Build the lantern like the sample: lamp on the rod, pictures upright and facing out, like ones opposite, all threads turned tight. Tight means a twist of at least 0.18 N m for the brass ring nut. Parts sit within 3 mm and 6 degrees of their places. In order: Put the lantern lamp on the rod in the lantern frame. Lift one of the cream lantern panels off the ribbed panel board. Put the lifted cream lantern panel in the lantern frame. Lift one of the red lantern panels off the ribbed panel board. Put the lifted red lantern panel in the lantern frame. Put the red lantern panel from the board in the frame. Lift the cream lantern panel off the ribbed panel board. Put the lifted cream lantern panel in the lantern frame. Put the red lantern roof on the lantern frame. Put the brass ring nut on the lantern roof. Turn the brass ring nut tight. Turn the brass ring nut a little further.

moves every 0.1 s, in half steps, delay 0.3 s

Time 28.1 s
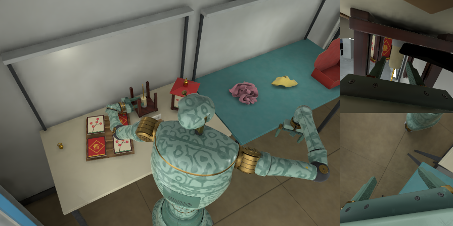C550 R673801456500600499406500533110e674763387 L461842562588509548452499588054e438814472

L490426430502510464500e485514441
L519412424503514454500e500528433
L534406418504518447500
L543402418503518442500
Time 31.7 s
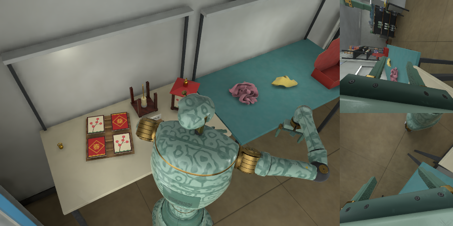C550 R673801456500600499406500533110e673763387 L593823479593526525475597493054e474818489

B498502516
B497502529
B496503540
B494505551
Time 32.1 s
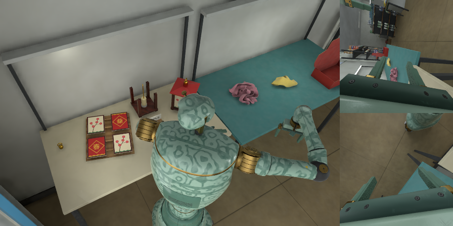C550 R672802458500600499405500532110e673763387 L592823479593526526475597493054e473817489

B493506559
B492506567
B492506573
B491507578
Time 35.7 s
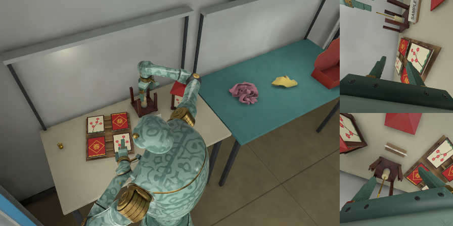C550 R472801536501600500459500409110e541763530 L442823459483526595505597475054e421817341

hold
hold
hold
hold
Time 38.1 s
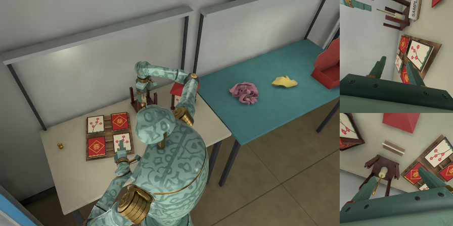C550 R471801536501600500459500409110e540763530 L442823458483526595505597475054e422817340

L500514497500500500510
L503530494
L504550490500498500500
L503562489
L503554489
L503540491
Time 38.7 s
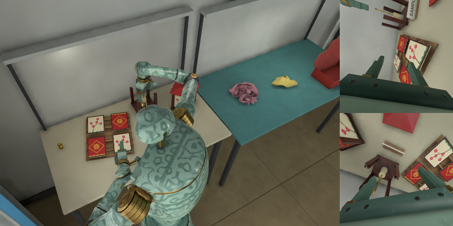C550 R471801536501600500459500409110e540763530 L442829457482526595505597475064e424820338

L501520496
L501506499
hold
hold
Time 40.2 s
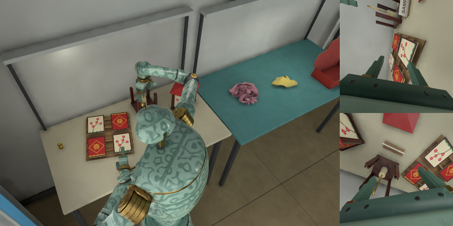C550 R471801536501600500459500409110e540763530 L442838456482526595505597475064e429822335

L489544540501498499500
L491540538
L493526533
L495512528
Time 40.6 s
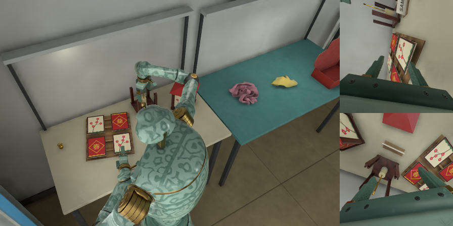C550 R471801536501600500459500409110e540763530 L441845462482526595505597475064e432825341

L493504524
L495502523
L496500516
L499500510
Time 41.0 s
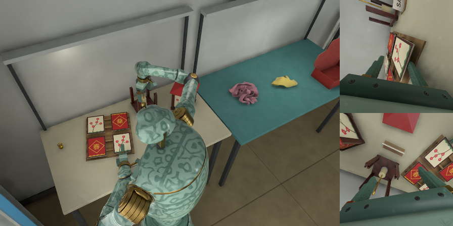C550 R471801536501600500459500409110e540763530 L439850469481525595506597476064e434826347

L499498504
hold
hold
L501500499500500500460
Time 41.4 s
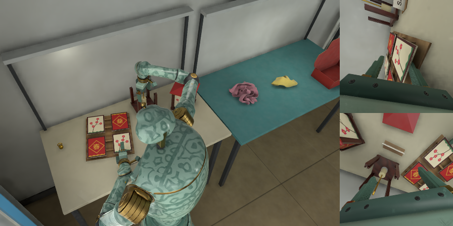C550 R471801536501600500459500409110e540763530 L438850472481525595506597475064e434826350

L501500499500500500460
L500500500500500500460
L500500500500500500476
hold
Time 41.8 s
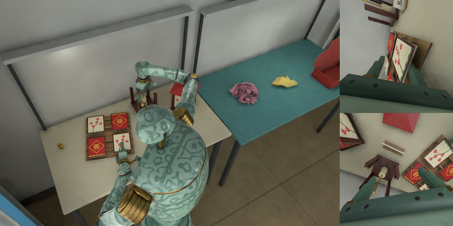C550 R471801536501600500459500409110e540763530 L438850473481525595506597475030e434826350

hold
L500496500
L500490500
L500480500e484490502
L500460503e475484506
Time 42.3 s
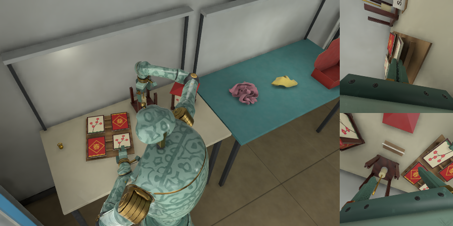C550 R471801536501600500459500409110e540763530 L438850473481525595506597475003e434826350

L497440506e466478509
L497420506e461472512
L497408506e459466516
L497420506
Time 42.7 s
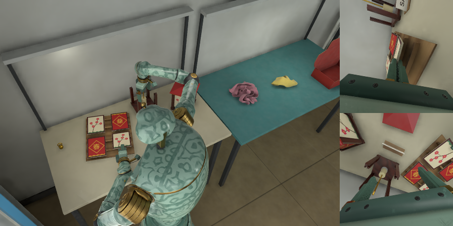C550 R471801536501600500459500409110e540763530 L438846473481525595506597475003e431824351

L499442504
L500472503
L500490500
hold
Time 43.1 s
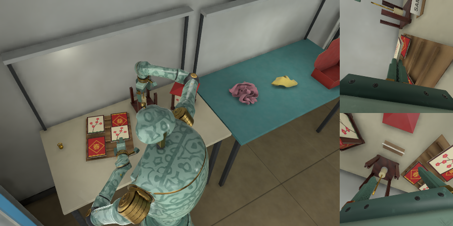C550 R471801536501600500459500409110e540763530 L438828474481526595506597475003e422817354

hold
hold
hold
hold
hold
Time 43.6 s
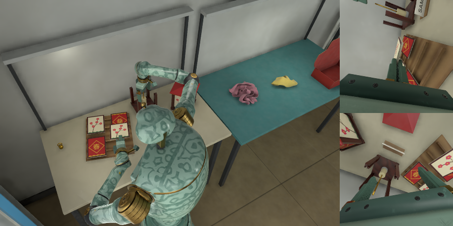C550 R471801536501600500459500409110e540763530 L438825474481526595506597475003e422817355

hold
R493488487497500506460 L496496499500498511500
R483472472492498511460 L491490497499496524500
R470450448485498521460 L484478493495492542500
R457432427479496530470 L479470490491486558500
R448418413475494534500 L476464490489484571500
R445412407472492534500 L476460490490484576500e493488524
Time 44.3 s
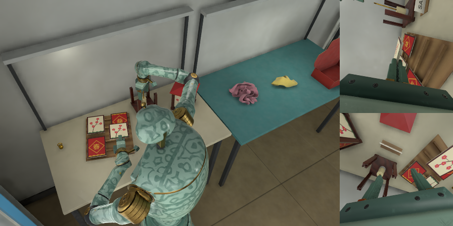C550 R468798532495600496460494408065e540762531 L436824474476524594495597474003e422817355

R444408406469492534500 L473458490492484579500
R444406403469490534500 L473458490494484578500
R447406403471488533500 L477458489495484576500
R448406404471486530500 L480456489495482576500
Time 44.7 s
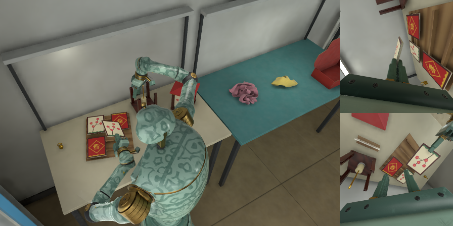C550 R459783516475595481467473410040e537762531 L432818472458515590456583466003e421815359

R449408409471486527500 L482456490498484576500e480476517
R455418417475486523500 L482458490499486575500e475468514
R467438437480488517500 L484458490501486574500e476468513
R480458458486492511500 L487458490502486575500
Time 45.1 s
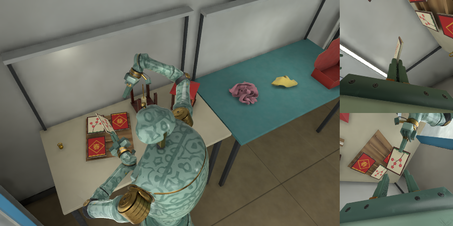C550 R446761494456579457485446417040e521764532 L426808470446486583420540455003e418811363

R491480480493496507500 L489460492502486572500
L489460492504488574500
R500498497 L491460492505490572500
L493462490508490569500e476456510
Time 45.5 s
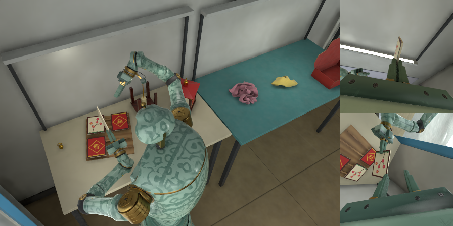C550 R440751484452569446496436423040e513764532 L423800468452459578415501447003e414806365

L493464490509492568500e476454513
L494466492511492569500e479452513
L494468492511494569500
L496468490511496566500
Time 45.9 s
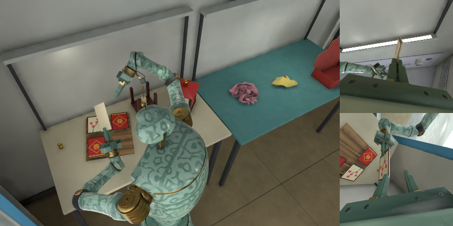C550 R439750483451567445498436424040e512764532 L421791466477433571434457438003e408795367

L496470490511498566500
L496472490513500566500
L497476492513500561500
L497478492512500556500
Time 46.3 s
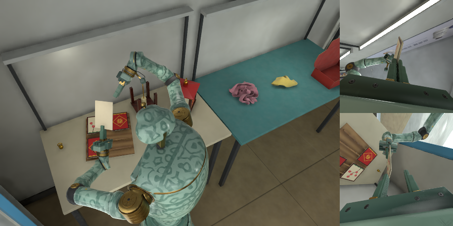C550 R439750483451567445498436424040e512764532 L420785465507424565460438432003e405788369

L499484493509500542500
L499490496505500527500
L501494499503500511500
hold
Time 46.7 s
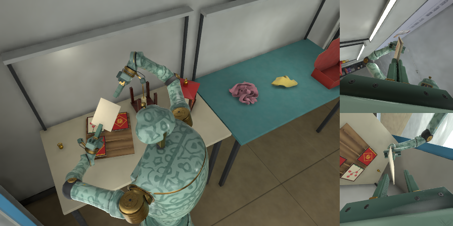C550 R439750483451567445498436424040e512764532 L419780463541429558490434426003e402779371

hold
L501498499500500500500
hold
hold
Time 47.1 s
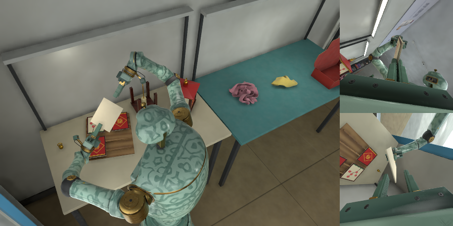C550 R439750483451567445498436424040e512764532 L418779462549433556498435424003e402776372

R497510497 L500500500
R493522493
R487536487499500499500e493528496
R483544483
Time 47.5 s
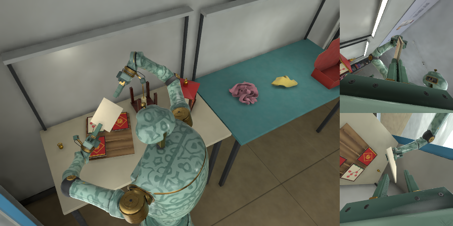C550 R439750483451567445498436424040e512765532 L419779462550433556498435424003e402776372

R479544479
R479538476
R484526479
R490516485
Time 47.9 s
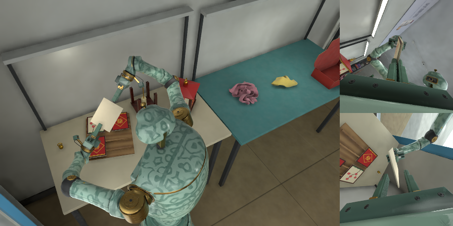C550 R436757480451567444497435424040e511769531 L418779462549433556498435424003e402776372

R494508492
hold
hold
R503498500500500500460
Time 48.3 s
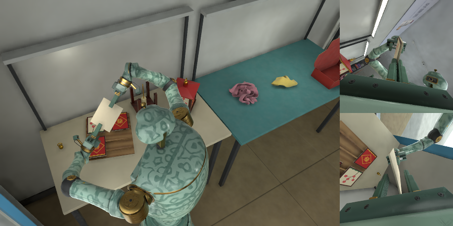C550 R432763476451567444497435424040e508773530 L418779462549433556498435424003e402776372

hold
hold
hold
hold
